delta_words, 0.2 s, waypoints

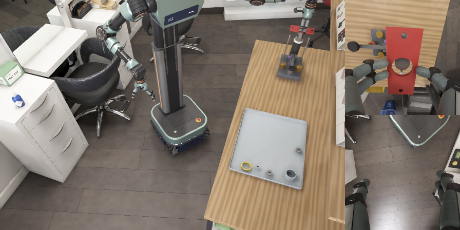R -277 1312 1264, 0 100 0, 98 0 -17, 126, tips 0 -75 146, 12 74 147, -12 74 147. L 755 1007 1507, 0 100 1, 37 -1 93, 49, tips 0 33 132, 12 -33 133, -12 -33 133. Base. Camera 2129, -5 77 64, 100 6 0

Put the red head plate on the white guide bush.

R right 0t500500500i500500500m500500500 L left 1 down 6 ccw 1 close 15t500483492i500514495m500514495 B500500500
